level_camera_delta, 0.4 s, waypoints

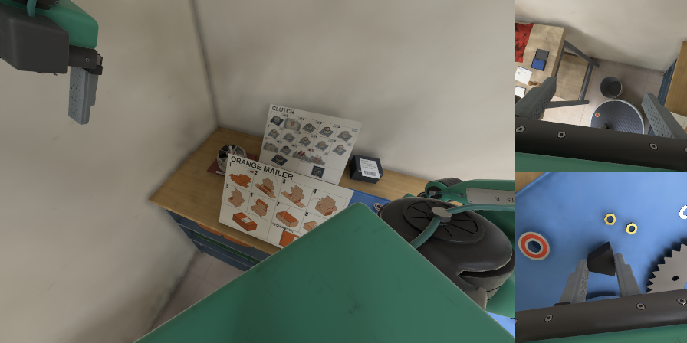R 570 640 299, 0 100 -1, 76 -1 -65, 33. L -250 95 155, -56 80 -21, 25 40 88, 110. Base. Head -30 49. Camera 684, 0 75 66, 100 0 0

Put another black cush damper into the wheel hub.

R482421510501495500494 L500500499 B500500500 E501500
